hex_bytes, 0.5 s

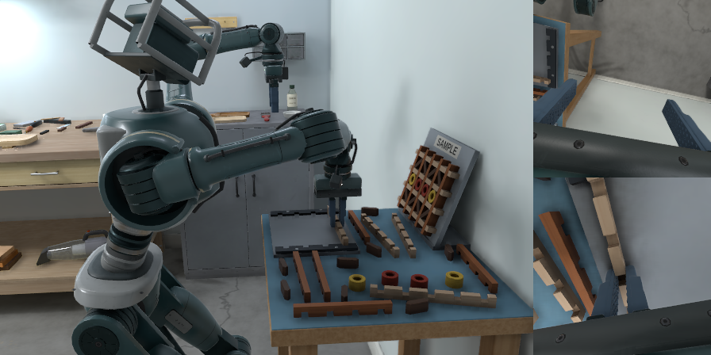R 164 462 1107, 0 100 0, -100 0 -4, 11. L 15 210 1430, 0 100 0, -4 0 100, 110. Base. Camera 491, -1 29 96, 100 3 0

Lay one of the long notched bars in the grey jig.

81180A8027F4806802CEC800800800800800800000800800800
